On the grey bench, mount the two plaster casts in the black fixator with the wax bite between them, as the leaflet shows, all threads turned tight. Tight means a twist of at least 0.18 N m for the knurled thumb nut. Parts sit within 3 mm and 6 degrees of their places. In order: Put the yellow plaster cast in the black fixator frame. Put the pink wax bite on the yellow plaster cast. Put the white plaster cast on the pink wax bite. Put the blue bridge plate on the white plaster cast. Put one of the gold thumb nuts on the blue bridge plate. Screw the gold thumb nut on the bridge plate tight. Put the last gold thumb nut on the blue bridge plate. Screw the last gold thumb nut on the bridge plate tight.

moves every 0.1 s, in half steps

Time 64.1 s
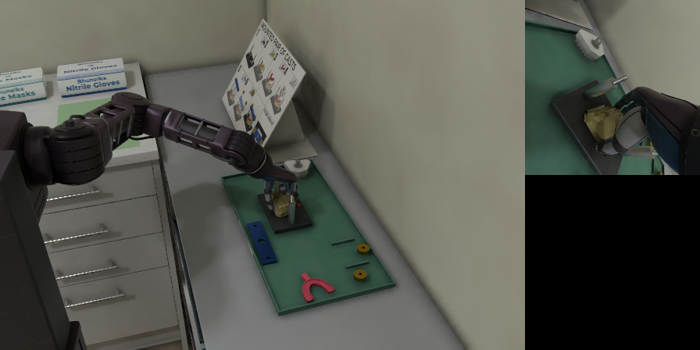C535 R507716531512597479588499548036t512506605i512571605m505538553r491536547l481535542e419657541

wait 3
Rt500505500i500495500
Rt500499500i500499500
Rt500498500i500502500
Rt500496500i500504500
R497498497
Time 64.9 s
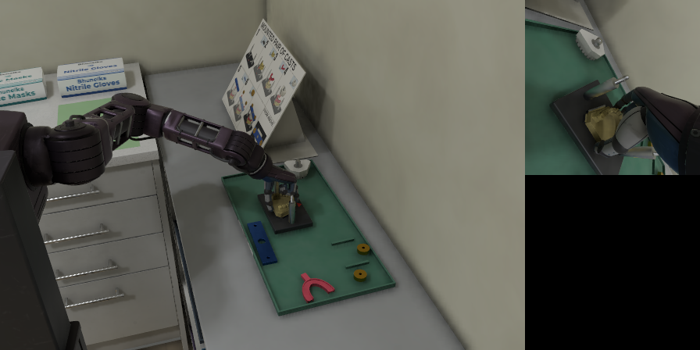C535 R507716531512597479588499548040t512503605i512574606m505538553r491536547l482535542e419658541

Rt500498500i500503500
Rm500499504r500498502l500499501
Rm500498506r500499505l501498504
Ri500501500m500499506r500499504l501497504
